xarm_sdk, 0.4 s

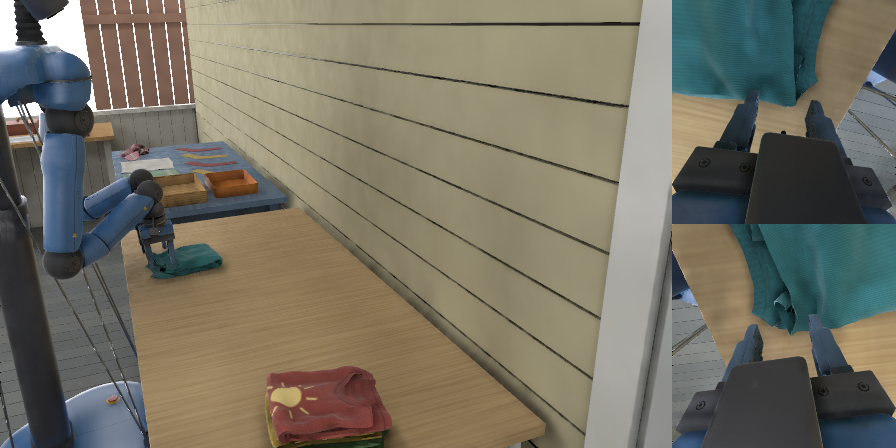R 277 -97 57, 5 5 -100, 100 -4 5, 54. L 281 41 58, 4 -6 -100, -100 4 -4, 54. Base. Camera -13 -1864 753, 43 84 -33, 89 -46 -3
right.set_servo_cartesian([277.4, -96.5, 57.4, 177.3, -3.0, 88.1])
right.set_gripper_position(485)
left.set_servo_cartesian([281.2, 41.4, 57.6, -177.6, -3.3, -92.2])
left.set_gripper_position(492)
base.move(0.0, 0.0, 0.0)

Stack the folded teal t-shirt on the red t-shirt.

right.set_servo_cartesian([281.8, -96.4, 57.8, 177.3, -3.0, 88.1])
left.set_servo_cartesian([285.9, 41.6, 58.0, -177.1, -3.3, -91.8])
